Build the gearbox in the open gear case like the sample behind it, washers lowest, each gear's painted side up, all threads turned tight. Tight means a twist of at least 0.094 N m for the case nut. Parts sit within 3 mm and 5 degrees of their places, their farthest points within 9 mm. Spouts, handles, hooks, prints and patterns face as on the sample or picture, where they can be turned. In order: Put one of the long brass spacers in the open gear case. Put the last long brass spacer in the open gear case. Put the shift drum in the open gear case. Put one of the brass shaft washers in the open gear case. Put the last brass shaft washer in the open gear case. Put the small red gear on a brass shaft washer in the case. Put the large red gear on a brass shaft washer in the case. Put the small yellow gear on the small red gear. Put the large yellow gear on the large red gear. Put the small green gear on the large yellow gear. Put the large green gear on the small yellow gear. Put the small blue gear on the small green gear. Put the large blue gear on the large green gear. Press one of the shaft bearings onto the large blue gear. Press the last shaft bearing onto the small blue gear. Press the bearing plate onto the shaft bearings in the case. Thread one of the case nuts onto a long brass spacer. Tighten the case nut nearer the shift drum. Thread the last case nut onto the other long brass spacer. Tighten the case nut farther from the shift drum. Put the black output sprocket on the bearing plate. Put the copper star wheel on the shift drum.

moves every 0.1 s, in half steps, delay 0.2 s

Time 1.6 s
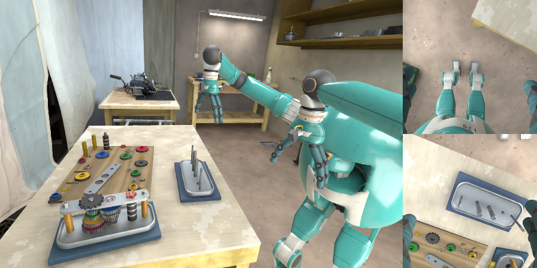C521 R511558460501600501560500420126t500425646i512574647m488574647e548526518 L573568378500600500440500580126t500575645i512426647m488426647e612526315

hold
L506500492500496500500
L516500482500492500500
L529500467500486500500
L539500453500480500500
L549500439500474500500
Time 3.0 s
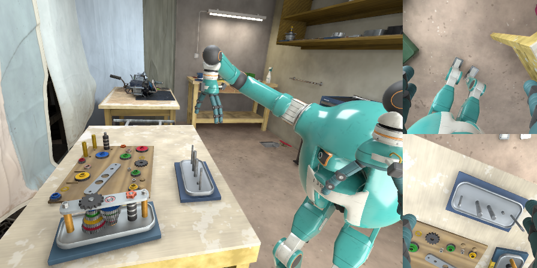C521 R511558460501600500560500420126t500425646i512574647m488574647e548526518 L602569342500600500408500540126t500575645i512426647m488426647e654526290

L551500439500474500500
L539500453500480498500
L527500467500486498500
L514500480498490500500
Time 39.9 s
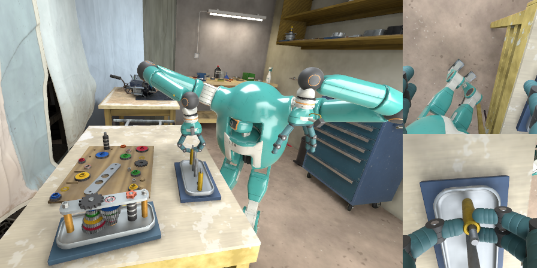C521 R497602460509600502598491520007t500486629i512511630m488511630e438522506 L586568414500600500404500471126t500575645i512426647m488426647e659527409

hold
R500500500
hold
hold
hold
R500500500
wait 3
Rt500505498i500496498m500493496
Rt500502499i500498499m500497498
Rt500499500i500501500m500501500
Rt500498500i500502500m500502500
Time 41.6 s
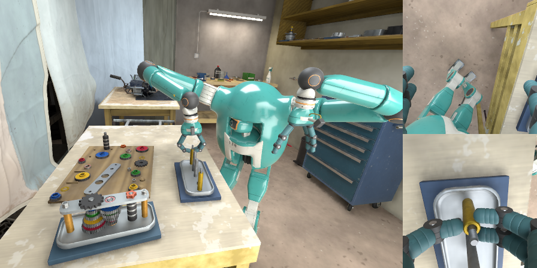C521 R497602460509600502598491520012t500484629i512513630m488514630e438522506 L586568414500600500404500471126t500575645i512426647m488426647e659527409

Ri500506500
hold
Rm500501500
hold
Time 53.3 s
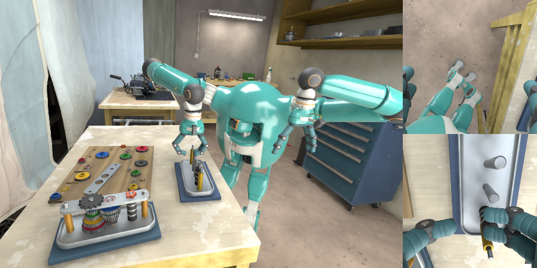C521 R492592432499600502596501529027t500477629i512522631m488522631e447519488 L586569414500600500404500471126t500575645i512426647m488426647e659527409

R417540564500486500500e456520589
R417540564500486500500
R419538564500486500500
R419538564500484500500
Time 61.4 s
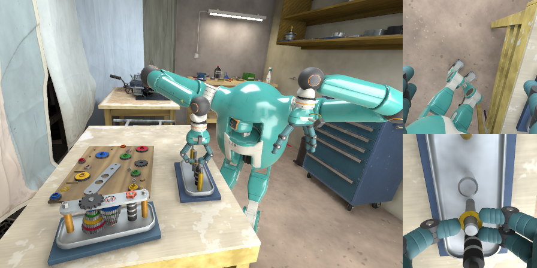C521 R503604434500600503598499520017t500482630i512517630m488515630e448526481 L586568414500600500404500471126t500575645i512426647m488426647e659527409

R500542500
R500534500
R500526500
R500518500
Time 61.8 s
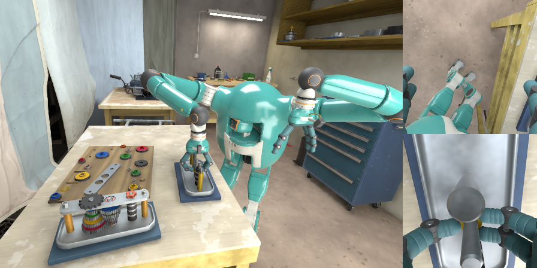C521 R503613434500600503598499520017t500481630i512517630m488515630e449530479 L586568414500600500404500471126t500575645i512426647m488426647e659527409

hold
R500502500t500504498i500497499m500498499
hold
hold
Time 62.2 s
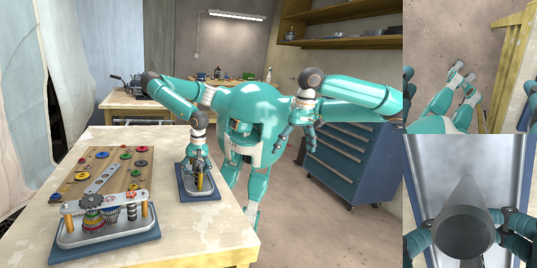C521 R503615435500600503598499520017t500481630i512517630m488515630e449531478 L586568414500600500404500471126t500575645i512426647m488426647e659527409

Rt500502499i500498499m500499499
Rt500499500i500500499m500499500
Rt500498500i500502500m500502500
Rt500497500i500503500m500503500
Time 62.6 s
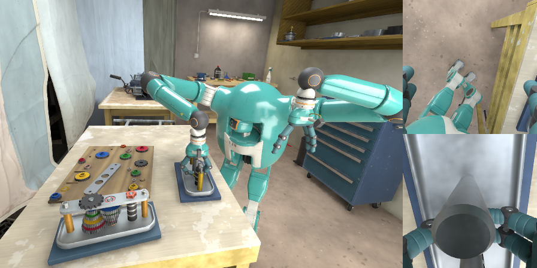C521 R503615435500600503598499520017t500481630i512517630m488515630e449531478 L586568414500600500404500471126t500575645i512426647m488426647e659527409

Rt500496500i500504500m500505500
Ri500503500m500505500
hold
hold
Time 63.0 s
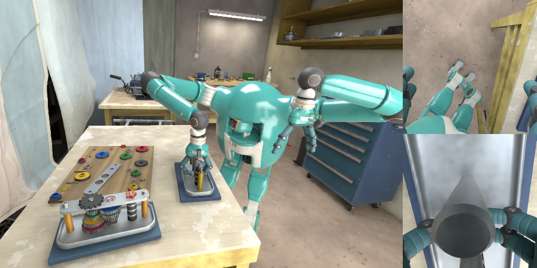C521 R503615434500600503598499520025t500478630i512520630m488519630e449531478 L586568414500600500404500471126t500575645i512426647m488426647e659527409

R500494500
R500482500
R500462500
R500442502
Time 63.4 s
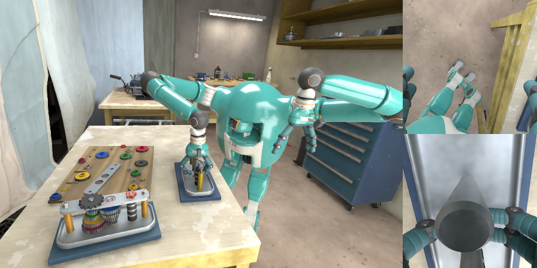C521 R503613434500600502598499520027t500477630i512521630m488521630e448531479 L586568414500600500404500471126t500575645i512426647m488426647e659527409

R496422500
R488408498e499452526
R468414493
R440436487
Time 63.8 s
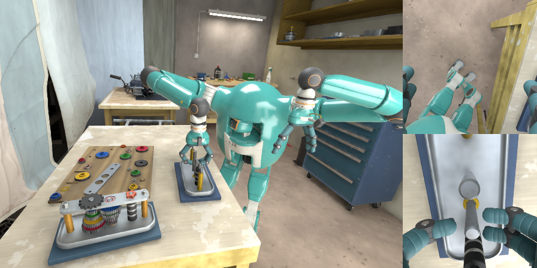C521 R502598434500600502598499520027t500477630i512521630m488521630e448523483 L586569414500600500404500471126t500575645i512426647m488426647e659527409

R416462480500500500500
R401486476
R393500474
R391506473498500502500e481514528
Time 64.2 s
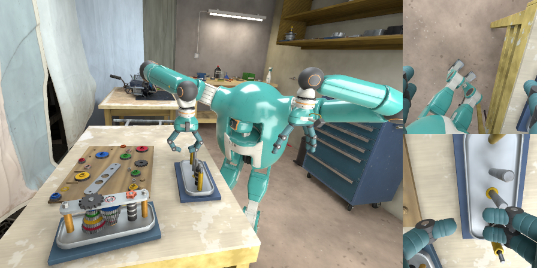C521 R485588430501600502598499520027t500477630i512521630m488521630e444522491 L586568414500600500404500471126t500575645i512426647m488426647e659527409

R391506473e487506522
R391504473
R399504474498500502500
R410504478
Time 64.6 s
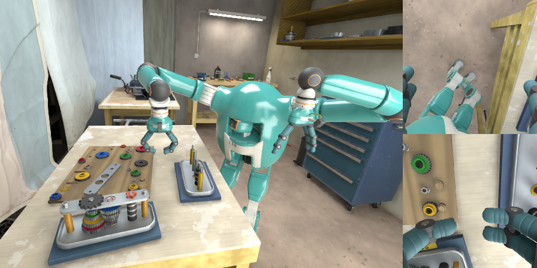C521 R462589425501600501598499520027t500477630i512521630m488521630e441524496 L586568414500600500404500471126t500575645i512426647m488426647e659527409

R428502482
R448502487498500500500
R468502491
hold
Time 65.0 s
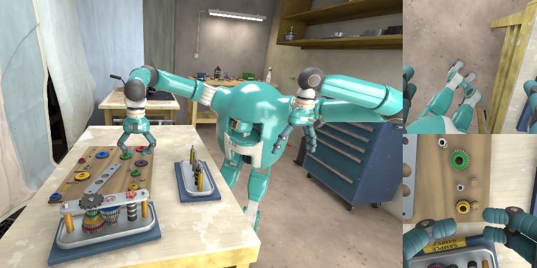C521 R446590421501600500598499520027t500477630i512521630m488521630e440527496 L586568414500600500404500471126t500575645i512426647m488426647e659527409

hold
hold
R500500500
B501500501
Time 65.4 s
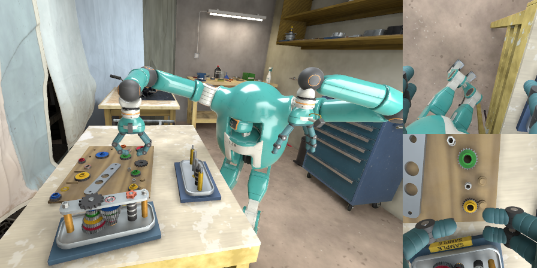C521 R444590421500600500598500520027t500477630i512521630m488521630e440527495 L586568414500600500404500471126t500575645i512426647m488426647e659527409

B505503510
B514509526
B524515543
B532519557
B535522564
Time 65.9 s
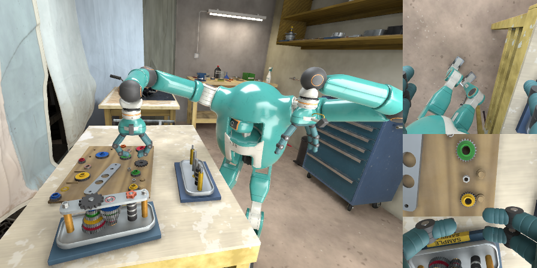C521 R452590407501600500596500527027t500477630i512521630m488521630e442527480 L594568410500600499407500464126t500575645i512426647m488426647e667527409

B535522565
B532520559
B526516548
B517511531
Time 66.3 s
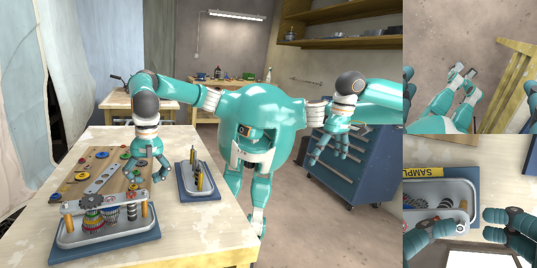C521 R475590372500600500590500543027t500477630i512521630m488521630e455527439 L614569398500600500414500449126t500575645i512426647m488426647e688527411

B507505514
hold
hold
hold
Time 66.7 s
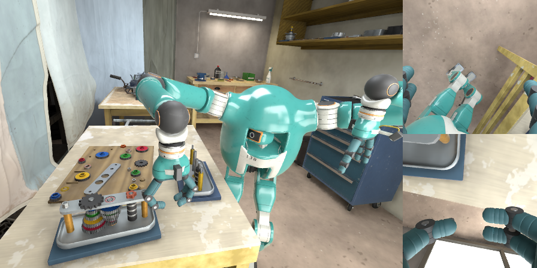C521 R488590357500600500587500550027t500477630i512521630m488521630e460527426 L625569395500600500418500443126t500575645i512426647m488426647e695527413

hold
hold
hold
hold
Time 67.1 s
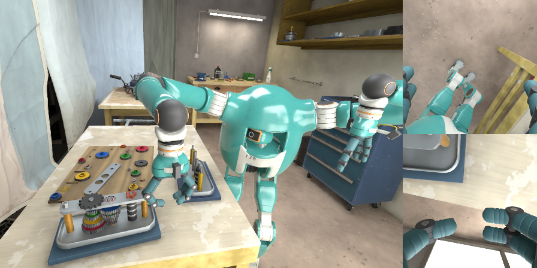C521 R487590357500600500587500550027t500477630i512521630m488521630e460527427 L624569395500600500418500443126t500575645i512426647m488426647e695527413

R492484504
R482468508500502500500
R458470519500504500500
R435484531500506500500
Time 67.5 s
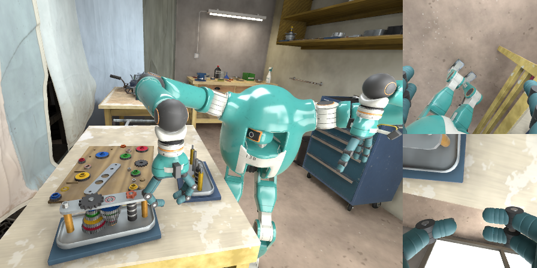C521 R485587358500600500587500549027t500477630i512521630m488521630e459526428 L624568395500600500418500443126t500575645i512426647m488426647e695527413

R415500540500508500500
R409512544500508500500
R405518544500508500500e465504557
R405518544500508500500e471500555
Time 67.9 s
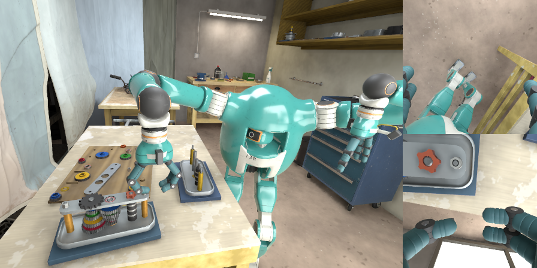C521 R472586365500600500589500545027t500477630i512521630m488521630e451527439 L624568395500600500418500443126t500575645i512426647m488426647e695527413

R405516544500508500500
R405518544500508500500
R403518546500508502500
R405518546500508502500
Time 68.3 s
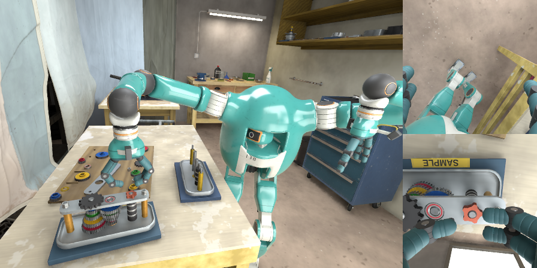C521 R451589375501600500592499540027t500477630i512521630m488521630e446528451 L624568395500600500418500443126t500575645i512426647m488426647e695527413

R405516544500508500500
R405518544500508500500
R405518544500508500500
R405518544502508502500
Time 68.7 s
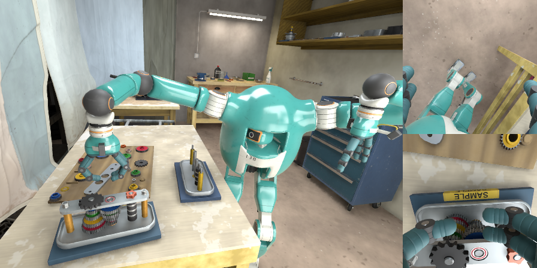C521 R431593384501600500594500534027t500477630i512521630m488521630e442530459 L624568395500600500418500443126t500575645i512426647m488426647e695527413

R407516544502508502500
R405518544500508500500e500502508
R405518544500508500500
R407522542500508502500
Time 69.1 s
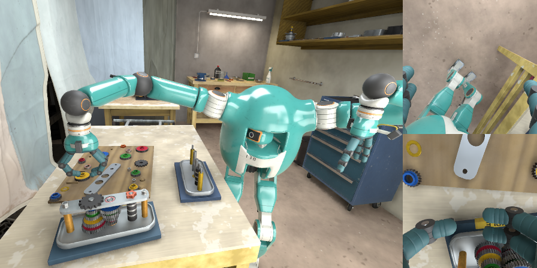C521 R408597396501600500596499528027t500477630i512521630m488521630e441531462 L624568395500600500418500443126t500575645i512426647m488426647e695527413

R415538540500508502500
R427552534500506502500
R452564521500504500500
R474568511
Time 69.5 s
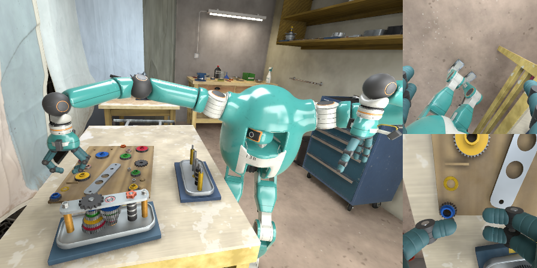C521 R392603403500600500597500523027t500477630i512521630m488521630e441536458 L624568395500600500418500443126t500575645i512426647m488426647e695527413

R488556504
R496538500
R500520500
hold
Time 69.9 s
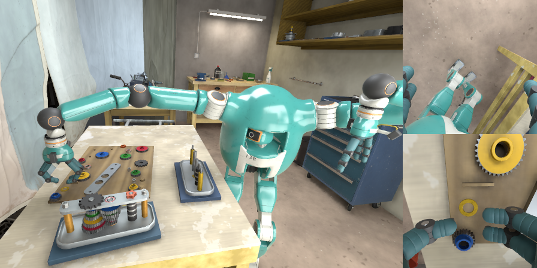C521 R386616406501600500598499522027t500477630i512521630m488521630e442543454 L624568395500600500418500443126t500575645i512426647m488426647e695527413

hold
hold
R500512502
R498522506
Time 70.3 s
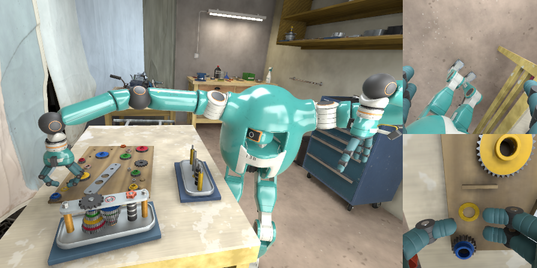C521 R386617406500600500598500522027t500477630i512521630m488521630e442543454 L624568395500600500418500443126t500575645i512426647m488426647e695527413

R498522504
R498516500
R500510500
hold
